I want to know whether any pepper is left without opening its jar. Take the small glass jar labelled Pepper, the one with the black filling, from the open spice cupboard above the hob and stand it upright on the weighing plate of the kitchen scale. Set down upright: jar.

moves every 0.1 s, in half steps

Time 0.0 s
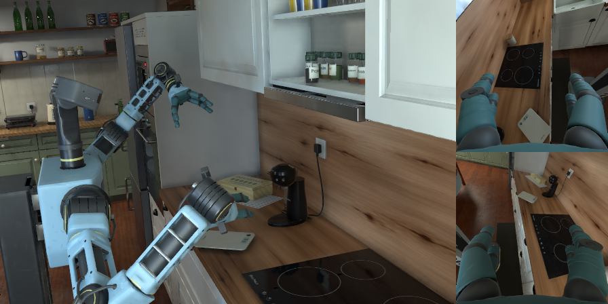C513 R489607529503547588597476509112t519434631i519566631m481566631r481434631e431632472 L463572698548563438412527460112t519566631i519434631m481434631r481566631e386591711

R498500499 L498500499
R498494499 L498496499
R498484499e500484500 L497484498e503484499
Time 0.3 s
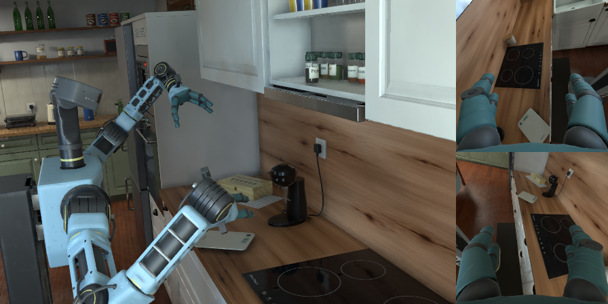C513 R490607529503547588597476509112t519434631i519566631m481566631r481434631e431632472 L463572698548563438412527460112t519566631i519434631m481434631r481566631e387591711

R497468501e500468500 L496468500e500468500
R496452500e500452500 L496450500e501452498
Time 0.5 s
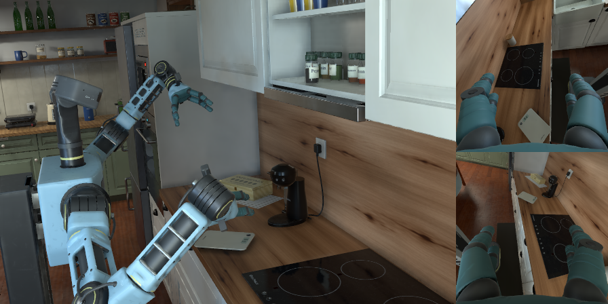C513 R490605529503547588597476509112t519434631i519566631m481566631r481434631e431630472 L463570698547563438412527460112t519566631i519434631m481434631r481566631e387589711

R496436500e504440498 L496436500e506442497
R497436498e504438498 L497436498e508440498
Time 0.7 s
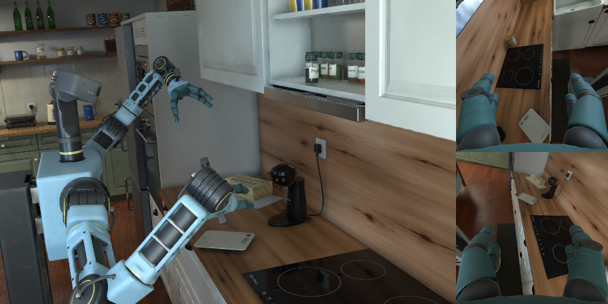C513 R489600529503547588597476509112t519434631i519566631m481566631r481434631e431626472 L463566698548563438412527460112t519566631i519434631m481434631r481566631e387585710

R498438499e503440499 L498438499e505442499
R498440499e502440501 L498440499e503442499
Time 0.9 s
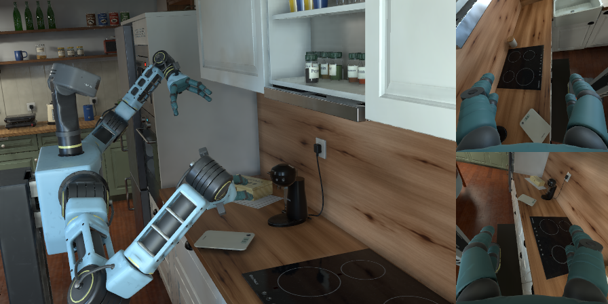C513 R489595529503547588597476509112t519434631i519566631m481566631r481434631e432621472 L463561698547563438412527460112t519566631i519434631m481434631r481566631e387580710

R497438501e500440500 L498440499e503440499
R497440501e500442500 L497442501e500442500
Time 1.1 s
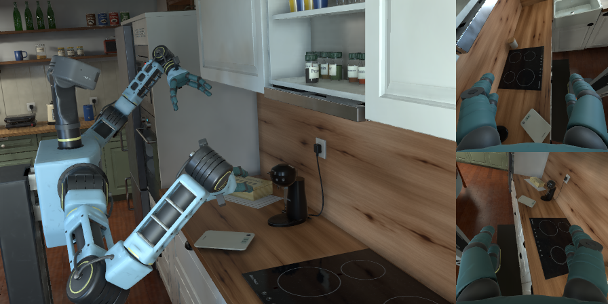C513 R490590529503547588597476509112t519434631i519566631m481566631r481434631e432616472 L463556698547563438412527460112t519566631i519434631m481434631r481566631e388575710

R496440500e500440500 L496440500e503440499
R497440498e500440500 L496440500e500440500
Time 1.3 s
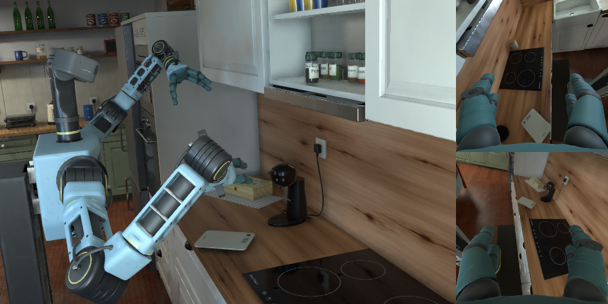C513 R490585529503547588597476509112t519434631i519566631m481566631r481434631e432612472 L463551698547563438412527460112t519566631i519434631m481434631r481566631e387571710

R497442498e500440500 L498440499e500440500
R498448499e497444501 L498446499e497444501
